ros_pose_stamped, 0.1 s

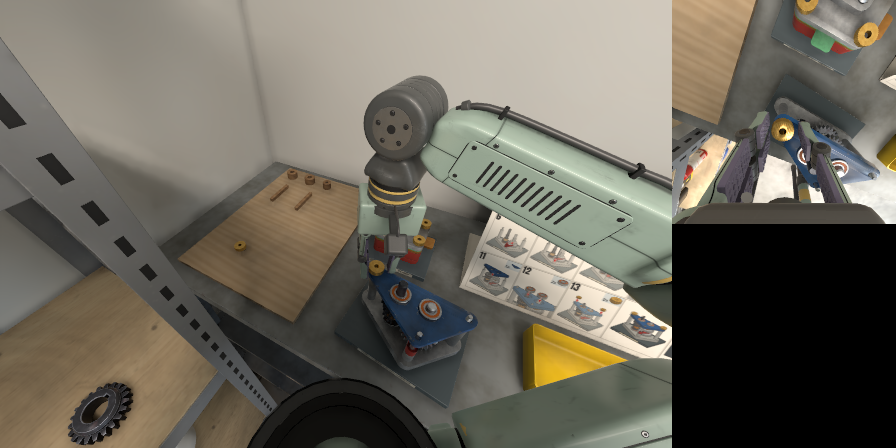R 505 -54 146, 0 0 -100, 0 -100 0, 35. Base. Head 3 44. Camera 238 4 492, 72 4 -69, 5 -100 0
pose: {position: {x: 0.5052, y: -0.0545, z: 0.1462}, orientation: {x: -1.000, y: -0.002, z: 0.001, w: 0.000}}
gripper: {position: 0.0351}
base: {forward: 0.0000, left: 0.0000, turn_left: 0.000}
head: {pan: 0.054, tilt: 0.766}

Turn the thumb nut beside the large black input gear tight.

pose: {position: {x: 0.5055, y: -0.0545, z: 0.1461}, orientation: {x: -0.968, y: -0.252, z: 0.001, w: 0.000}}
base: {forward: 0.0001, left: 0.0000, turn_left: 0.000}
